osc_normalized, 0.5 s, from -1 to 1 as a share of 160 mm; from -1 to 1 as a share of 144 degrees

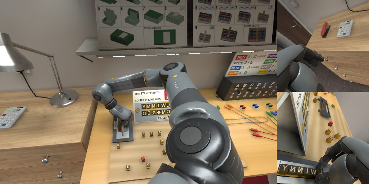R 449 -375 928, 0 0 -100, -94 -33 0, 0, tips 17 34 123, 24 57 125, 6 45 64, -14 43 57. L 569 208 1183, 0 0 -100, -100 0 0, 96, tips 17 13 122, 29 -106 123, 6 -107 125, -18 -107 121. Base. Head -51 38. Camera 105 -67 1494, 50 -61 -61, -78 -63 0

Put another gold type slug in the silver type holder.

[0.013, -0.007, -0.006, 0.000, 0.000, 0.000, 1.00, 0.000, 0.000, 0.000, 0.000, 0.000, 0.000, 0.000, 0.000, 0.000, 0.000, 0.000, 0.000, 0.000, 0.000, 0.000, 0.000, 0.000, 0.000, -1.00, 0.000, 0.000, 0.000, 0.000, 0.000, 0.000, 0.000, 0.000, 0.000, 0.000, 0.000, 0.000, 0.000, 0.000, 0.000, 0.000, 0.000]
